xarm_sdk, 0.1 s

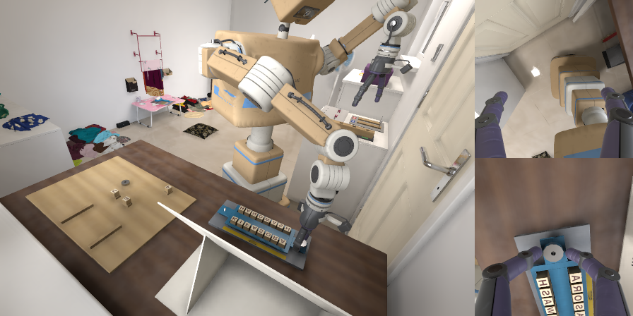R 491 -224 782, 0 0 -100, 30 -95 0, 32, tips 0 -25 146, 0 24 147. L 308 202 1090, 0 0 -100, 0 -100 0, 126, tips 0 75 146, 0 -74 147. Base. Camera 693 -632 1292, -68 50 -54, 54 84 10
right.set_servo_cartesian([490.7, -224.5, 781.8, 179.8, 0.3, 17.7])
right.set_gripper_position(218)
right.move_thumb(0.0, -24.9, 145.8)
right.move_index(0.0, 24.1, 146.6)
left.set_servo_cartesian([308.4, 201.8, 1089.5, -180.0, 0.0, 0.0])
left.set_gripper_position(850)
left.move_thumb(0.0, 74.6, 146.0)
left.move_index(0.0, -74.0, 146.6)
base.move(0.0, 0.0, 0.0)

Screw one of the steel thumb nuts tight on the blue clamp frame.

right.set_servo_cartesian([491.3, -224.6, 781.3, 179.9, 0.4, 18.2])
right.set_gripper_position(176)
right.move_thumb(0.0, -20.9, 145.8)
right.move_index(0.0, 19.1, 146.6)
left.set_servo_cartesian([308.3, 201.9, 1089.5, -179.9, -0.1, 0.0])
